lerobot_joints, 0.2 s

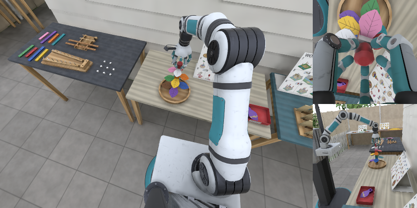R joints -18 40 77 0 63 57, 665 198 1032, 0 0 -100, 78 -63 0, 46, tips 0 -31 146, 30 -10 147, 18 25 146, -18 25 147, -30 -10 146. Torso joints 721. Camera 7 203 1649, 47 11 -88, 23 -97 0
{"j1.pos": -18.1, "j2.pos": 39.9, "j3.pos": 77.2, "j4.pos": -0.2, "j5.pos": 62.8, "j6.pos": 56.9, "grip.pos": 29, "thumb_x.pos": 0.0, "thumb_y.pos": -30.6, "thumb_z.pos": 146.3, "index_x.pos": 29.6, "index_y.pos": -9.8, "index_z.pos": 146.7, "middle_x.pos": 18.4, "middle_y.pos": 25.0, "middle_z.pos": 146.3, "ring_x.pos": -18.2, "ring_y.pos": 25.3, "ring_z.pos": 146.7, "little_x.pos": -29.6, "little_y.pos": -9.7, "little_z.pos": 146.4, "t1.pos": 721.1}

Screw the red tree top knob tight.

{"j1.pos": -18.1, "j2.pos": 39.7, "j3.pos": 77.2, "j4.pos": -0.2, "j5.pos": 62.8, "j6.pos": 30.4, "grip.pos": 29, "thumb_x.pos": 0.0, "thumb_y.pos": -30.6, "thumb_z.pos": 145.9, "index_x.pos": 29.2, "index_y.pos": -9.1, "index_z.pos": 146.0, "middle_x.pos": 18.3, "middle_y.pos": 24.8, "middle_z.pos": 146.2, "ring_x.pos": -18.3, "ring_y.pos": 25.1, "ring_z.pos": 147.0, "little_x.pos": -30.3, "little_y.pos": -10.4, "little_z.pos": 146.4, "t1.pos": 721.1}
